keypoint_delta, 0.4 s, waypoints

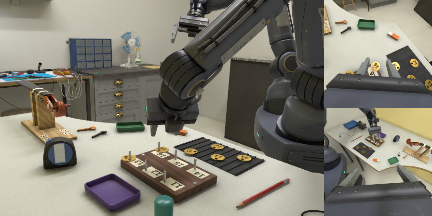R 101 18 1027, -21 63 -75, -98 -13 16, 110. L 12 229 651, -12 72 68, 98 0 18, 49. Camera 300, 1 25 97, 100 -2 0

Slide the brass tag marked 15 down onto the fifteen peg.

R501500500499500501499499501 L561492518492502500493502494
